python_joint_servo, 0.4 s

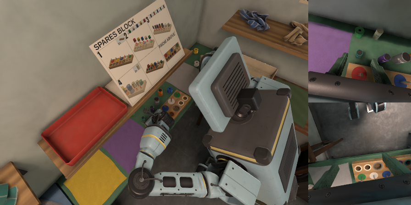R joints 126 28 -57 128 -68 115 -75, 348 -113 177, 0 -1 -100, 0 100 -1, 110. L joints 140 41 -104 123 53 -73 -93, 570 139 86, 68 -6 -73, -8 -100 1, 59. Torso joints 269. Base. Camera 235 456 969, 35 -41 -84, -82 -57 -6
right.servo_j([2.206, 0.481, -1.004, 2.227, -1.181, 2.011, -1.302])
right.gripper.move(0.110)
left.servo_j([2.442, 0.712, -1.811, 2.154, 0.930, -1.276, -1.630])
left.gripper.move(0.059)
torso.move(0.269)
base.move(0.000, 0.000, 0.000)

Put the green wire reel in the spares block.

left.servo_j([2.386, 0.658, -1.815, 1.941, 0.938, -1.171, -1.749])
